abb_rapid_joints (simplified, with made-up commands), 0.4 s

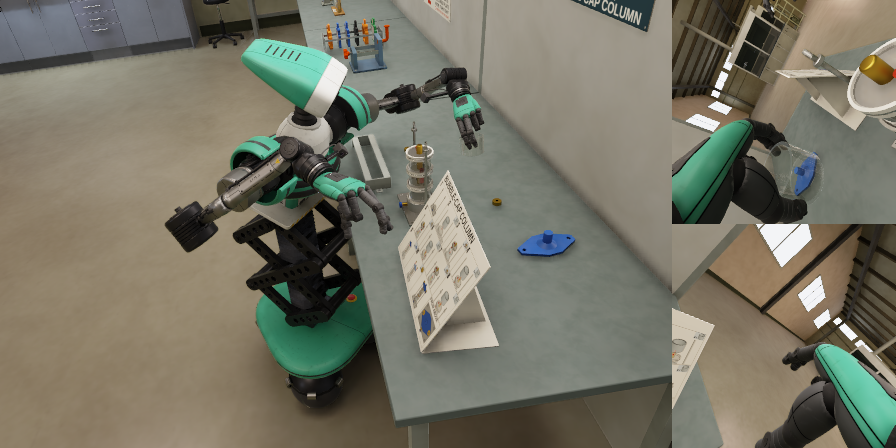R joints 126 85 -76 116 59 -73 35, 552 -406 1143, 47 -25 -85, 86 -8 50, 96, tips 15 -10 123, 24 103 125, 6 103 125, -10 40 66, -22 39 59. L joints 58 73 -17 117 102 -62 -36, 525 230 1031, 47 -13 -88, -35 88 -31, 64, tips 15 -6 125, 24 -85 125, 6 -85 125, -10 -43 56, -22 -42 51. Torso joints 150. Base. Camera 1004 -1069 1740, -50 64 -58, 82 56 -11
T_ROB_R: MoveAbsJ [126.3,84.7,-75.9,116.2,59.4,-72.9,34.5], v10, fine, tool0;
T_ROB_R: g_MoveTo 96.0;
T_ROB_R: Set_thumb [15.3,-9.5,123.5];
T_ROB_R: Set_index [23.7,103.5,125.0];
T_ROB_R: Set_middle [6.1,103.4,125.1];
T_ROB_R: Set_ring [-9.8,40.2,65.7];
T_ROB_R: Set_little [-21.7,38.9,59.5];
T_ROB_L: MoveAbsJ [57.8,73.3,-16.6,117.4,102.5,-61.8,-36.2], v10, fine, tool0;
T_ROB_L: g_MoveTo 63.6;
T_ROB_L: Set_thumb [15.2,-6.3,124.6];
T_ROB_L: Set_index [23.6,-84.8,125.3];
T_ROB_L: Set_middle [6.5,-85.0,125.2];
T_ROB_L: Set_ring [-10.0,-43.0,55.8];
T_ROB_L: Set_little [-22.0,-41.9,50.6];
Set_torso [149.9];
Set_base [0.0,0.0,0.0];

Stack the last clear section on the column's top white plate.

T_ROB_R: Set_thumb [15.4,-9.5,123.8];
T_ROB_R: Set_index [23.7,103.4,125.0];
T_ROB_R: Set_middle [6.0,103.3,125.1];
T_ROB_R: Set_ring [-9.9,40.2,65.8];
T_ROB_R: Set_little [-21.4,38.9,59.5];
T_ROB_L: MoveAbsJ [68.8,67.2,-15.1,116.8,116.4,-78.3,-40.4], v300, fine, tool0;
T_ROB_L: g_MoveTo 49.0;
T_ROB_L: Set_thumb [16.1,-27.3,123.2];
T_ROB_L: Set_index [22.7,-75.6,124.7];
T_ROB_L: Set_middle [6.4,-72.8,123.2];
T_ROB_L: Set_ring [-10.2,-43.3,55.7];
T_ROB_L: Set_little [-21.3,-41.0,51.3];
Set_base [-0.1,0.0,0.0];
